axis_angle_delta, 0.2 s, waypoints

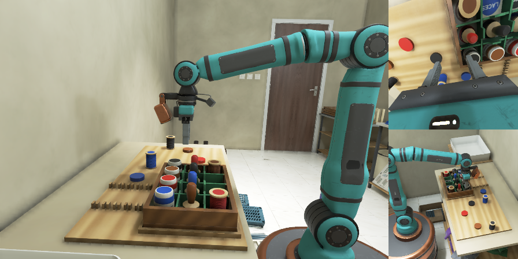R 571 -109 160, 0 1 -100, 12 99 1, 60. Camera 619 707 366, -9 -97 -21, -100 9 3

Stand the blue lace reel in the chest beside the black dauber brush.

position: 5.5 -4.4 -0.2; rotation: -1.00 0.07 0.01 0.5
